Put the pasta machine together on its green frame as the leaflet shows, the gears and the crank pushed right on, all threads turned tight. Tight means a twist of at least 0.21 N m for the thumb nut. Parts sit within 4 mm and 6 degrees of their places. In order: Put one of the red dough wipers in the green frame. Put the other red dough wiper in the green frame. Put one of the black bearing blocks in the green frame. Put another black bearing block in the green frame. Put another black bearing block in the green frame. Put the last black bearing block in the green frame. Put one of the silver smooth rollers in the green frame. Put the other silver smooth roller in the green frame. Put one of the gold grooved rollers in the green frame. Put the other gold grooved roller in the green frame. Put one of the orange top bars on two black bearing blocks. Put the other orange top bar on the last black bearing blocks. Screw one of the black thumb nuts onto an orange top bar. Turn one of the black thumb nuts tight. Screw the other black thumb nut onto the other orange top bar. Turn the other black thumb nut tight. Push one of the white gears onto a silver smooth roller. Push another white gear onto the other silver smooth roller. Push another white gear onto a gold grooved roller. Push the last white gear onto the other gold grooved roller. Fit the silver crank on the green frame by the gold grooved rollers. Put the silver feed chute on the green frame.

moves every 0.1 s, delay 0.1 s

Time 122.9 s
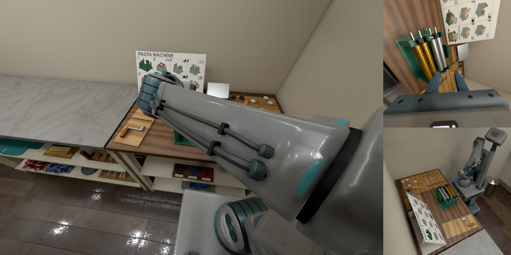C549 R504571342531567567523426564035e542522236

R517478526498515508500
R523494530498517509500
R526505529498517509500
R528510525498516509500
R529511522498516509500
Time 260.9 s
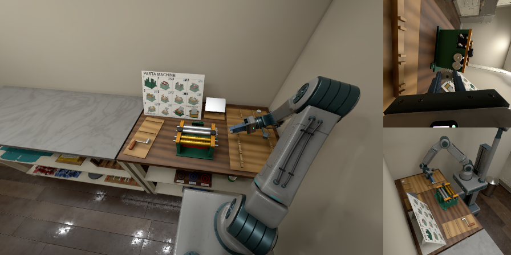C549 R555641363407537499464408486027e584550314

R476499473495507517500
R477500474495507517500
R481499477496506514500
R485499482497505511500
R490500488497503507500
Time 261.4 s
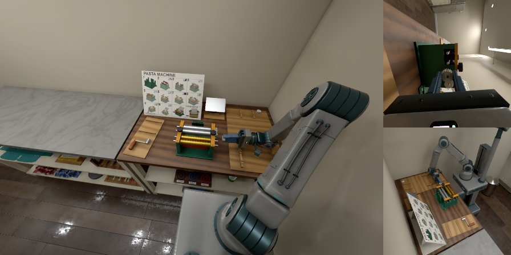C549 R542640349401508510492400497027e590553313

R494500494498501505500
R497500497
R498500498500500501500
hold
hold
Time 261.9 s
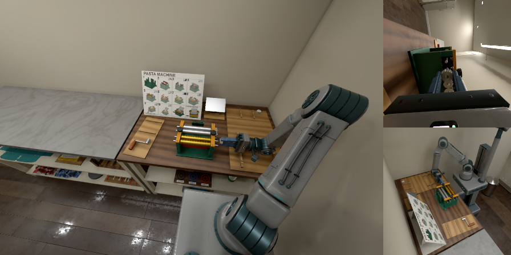C549 R539640345401500513500400500027e592555313

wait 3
R497500500500501501500
R494500500
R494500500
R496500500
R496500501
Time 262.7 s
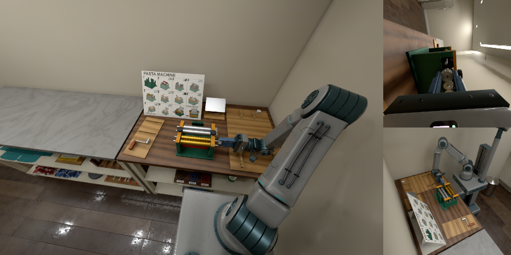C549 R537640346401499514501400500027e592556314

R495500501
R496500500
hold
R500500500
hold
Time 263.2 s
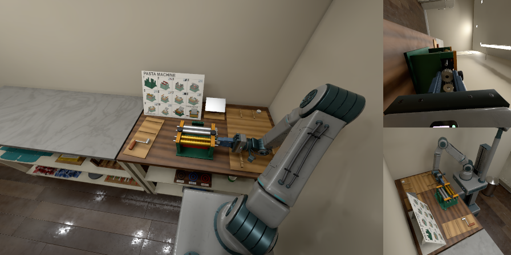C549 R535640346401499514501400500027e591556314

hold
hold
R495500501
R489500501
R489500501
R493500501
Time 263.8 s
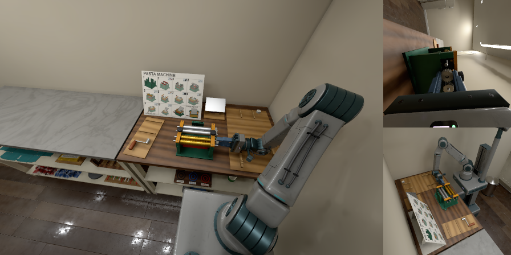C549 R533640346401499514501400500027e590556315

hold
R499500500
hold
hold
R499500500500500500511
hold
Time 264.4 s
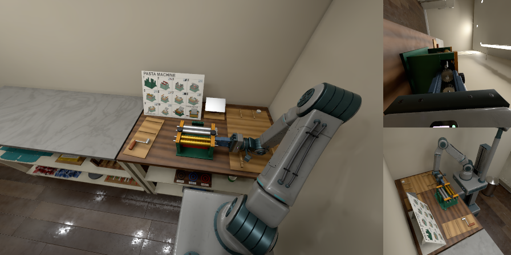C549 R531640346401499514501400500035e590555315

hold
hold
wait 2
R510500499
R520500500500500498500
R528500509500500493500
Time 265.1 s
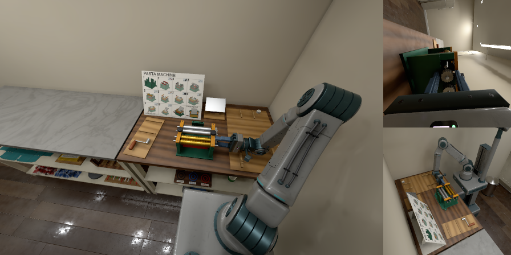C549 R533640346401499514501400500038e590556315

R531500521501500488500
R533499529501500484500
R535499533500500482500
R535500534501500481500
R536502534501500480506
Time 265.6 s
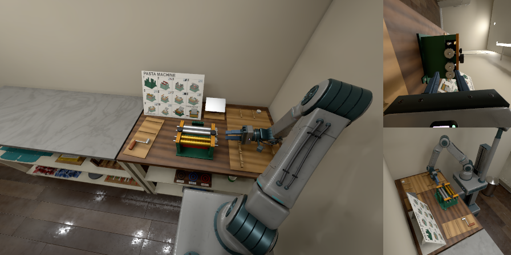C549 R549640357403521514479402500038e587550312

R536503534501500480500
R536504534501501481500
R537506534501501481500
R538507534501500480500
R538508534501500480500
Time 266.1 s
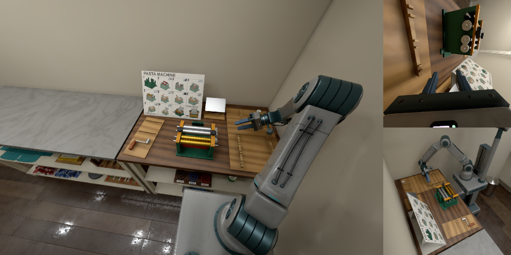C549 R569642375417554514446416498044e583549314

R538509534501500481500
R538509534501501481500
R538509534501501480500
R538509534501500480500
R538508534501500480500
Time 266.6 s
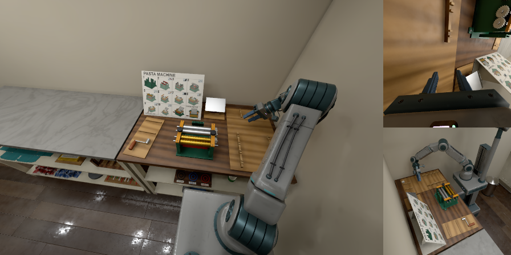C549 R592646395444581515417444497044e580558324

R539509535501500481500
R539508534501500481500
R539509534501500480500
R539509534501500480500
R535508531501500482500
